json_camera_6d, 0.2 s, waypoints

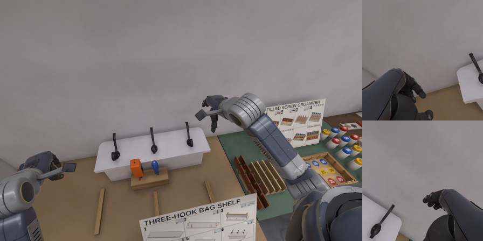R 111 -16 610, -5 50 86, -19 -85 48, 96, tips 16 -12 123, 21 106 124, 4 106 125, -12 107 122, -28 104 102. L -416 169 524, -14 52 84, 51 77 -39, 13, tips 15 -27 124, 15 -67 126, 6 -43 74, -10 -41 66, -22 -39 60. Base. Camera 1708, 0 -70 -71
{"right": {"position": [0.111, -0.016, 0.610], "rotation": [-0.980, 0.141, -0.139, -0.191, -0.855, 0.483], "gripper": 0.096, "thumb": [0.016, -0.012, 0.123], "index": [0.021, 0.106, 0.124], "middle": [0.004, 0.106, 0.125], "ring": [-0.012, 0.107, 0.122], "little": [-0.028, 0.104, 0.102]}, "left": {"position": [-0.416, 0.169, 0.524], "rotation": [0.850, -0.372, 0.372, 0.507, 0.767, -0.393], "gripper": 0.013, "thumb": [0.015, -0.027, 0.124], "index": [0.015, -0.067, 0.126], "middle": [0.006, -0.043, 0.074], "ring": [-0.010, -0.041, 0.066], "little": [-0.022, -0.039, 0.060]}, "base": [0.000, 0.000, 0.000]}

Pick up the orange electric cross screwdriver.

{"right": {"position": [0.112, -0.016, 0.610], "rotation": [-0.980, 0.141, -0.140, -0.191, -0.855, 0.482], "gripper": 0.096, "thumb": [0.015, -0.012, 0.123], "index": [0.021, 0.105, 0.124], "middle": [0.004, 0.106, 0.125], "ring": [-0.012, 0.107, 0.121], "little": [-0.028, 0.104, 0.102]}, "left": {"position": [-0.415, 0.169, 0.524], "rotation": [0.850, -0.372, 0.373, 0.507, 0.767, -0.393], "gripper": 0.014, "thumb": [0.015, -0.026, 0.124], "index": [0.015, -0.066, 0.125], "middle": [0.006, -0.044, 0.074], "ring": [-0.010, -0.041, 0.066], "little": [-0.021, -0.039, 0.060]}, "base": [0.000, 0.000, -0.001]}
